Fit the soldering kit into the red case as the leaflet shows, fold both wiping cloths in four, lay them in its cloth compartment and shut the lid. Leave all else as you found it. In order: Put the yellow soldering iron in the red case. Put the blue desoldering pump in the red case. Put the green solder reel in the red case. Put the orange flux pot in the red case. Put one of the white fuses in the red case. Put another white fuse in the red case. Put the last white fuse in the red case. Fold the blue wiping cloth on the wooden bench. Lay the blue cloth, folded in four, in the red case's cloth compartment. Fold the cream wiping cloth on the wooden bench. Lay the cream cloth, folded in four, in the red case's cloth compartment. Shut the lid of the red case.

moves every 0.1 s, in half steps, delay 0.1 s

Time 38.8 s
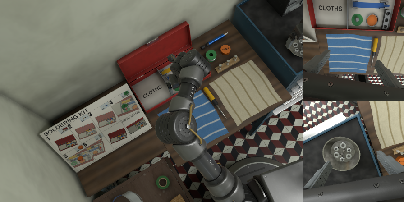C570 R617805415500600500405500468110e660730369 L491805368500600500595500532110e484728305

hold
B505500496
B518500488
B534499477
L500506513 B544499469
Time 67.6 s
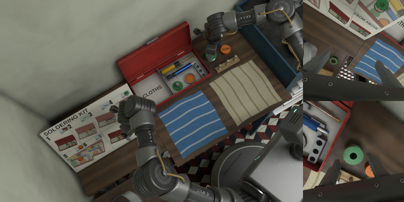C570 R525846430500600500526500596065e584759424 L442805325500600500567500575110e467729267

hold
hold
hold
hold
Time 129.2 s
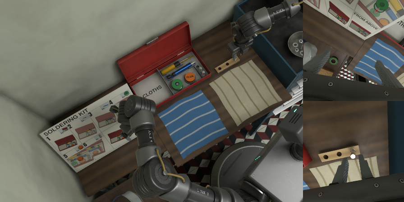C570 R555842422500600500587500550026e612752430 L442805325500600500567500575110e467729267

hold
hold
hold
hold
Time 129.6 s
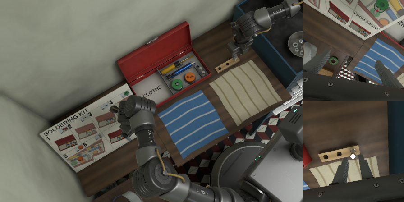C570 R555842422500600500587500550026e612752430 L442805325500600500567500575110e467729267

R499508501
R497518503
R497526503
R500528503
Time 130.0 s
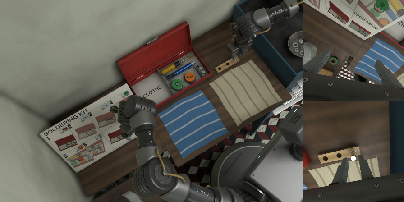C570 R555844422500600500587500550026e611753430 L442805325500600500567500575110e467729267

R500524500
R501518499
R500510500
R500504500
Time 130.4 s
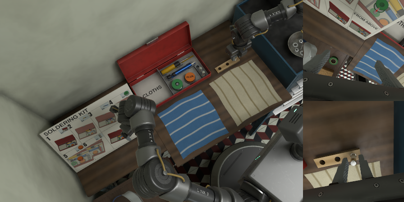C570 R555849423500600500587500550026e610756431 L442805325500600500567500575110e467729267

hold
R501500499500502500483
hold
hold
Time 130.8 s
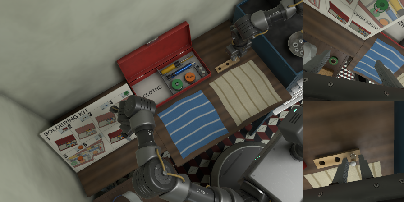C570 R555849422500600500587500549026e610756431 L442805325500600500567500575110e467729267

hold
hold
hold
hold
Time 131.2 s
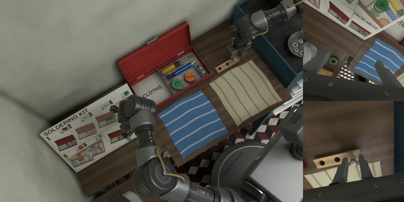C570 R555849422500600500587500549014e610756431 L442805325500600500567500575110e467729267

hold
hold
R500500500500500500495
hold
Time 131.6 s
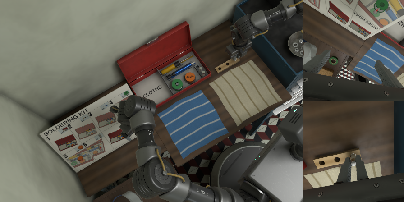C570 R555849422500600500587500549013e610756431 L442805325500600500567500575110e467729267

R500500500500500500504
hold
hold
hold
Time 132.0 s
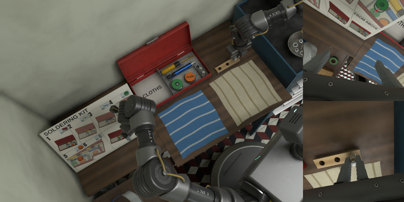C570 R555849423500600499587500549013e610756431 L442805325500600500567500575110e467729267

hold
hold
hold
hold
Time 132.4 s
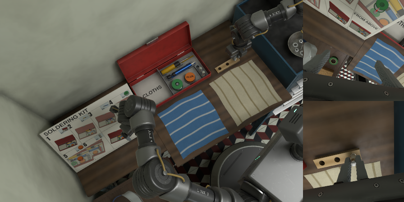C570 R555849423500600500587500549013e610756431 L442805325500600500567500575110e467729267

hold
hold
hold
hold
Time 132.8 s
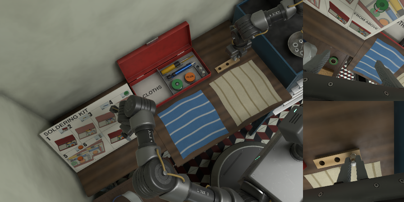C570 R555849423500600500587500549013e610756431 L442805325500600500567500575110e467729267

hold
hold
hold
hold
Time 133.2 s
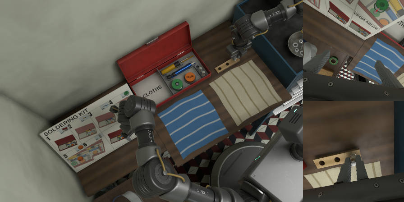C570 R555849423500600500587500549013e610756431 L442805325500600500567500575110e467729267

hold
hold
hold
hold
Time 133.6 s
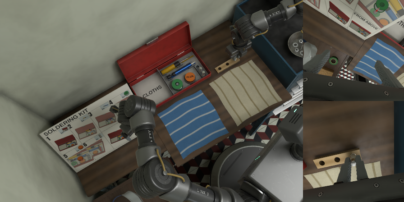C570 R555849423500600500587500549013e610756431 L442805325500600500567500575110e467729267

R500488500
R499472499
R492448497
R478432496e490456480
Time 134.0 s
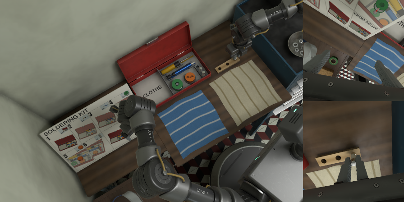C570 R554845422500600499587500549013e611755431 L442805325500600500567500575110e467729267

R443446490e452460473
R407474483
R386492481
R381498480
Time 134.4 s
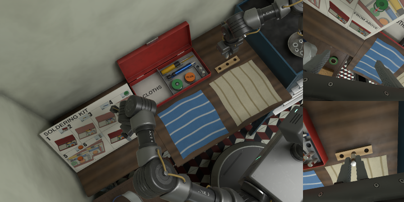C570 R537836419501600499587500549013e595748424 L442805325500600500567500575110e467729267

R384500481501498501500
R391502480
R405512483
R423524486
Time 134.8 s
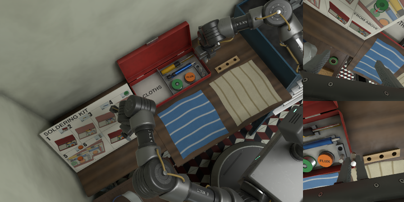C570 R516836416501600500587500550013e578750416 L442805325500600500567500575110e467729267

R455530495
R486528499
R500518500
hold
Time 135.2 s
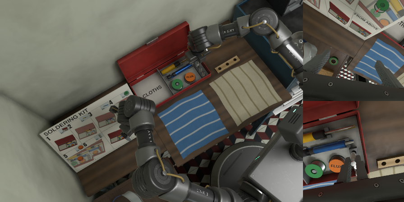C570 R507842414500600500587500550013e567755411 L442805325500600500567500575110e467729267

hold
hold
hold
hold
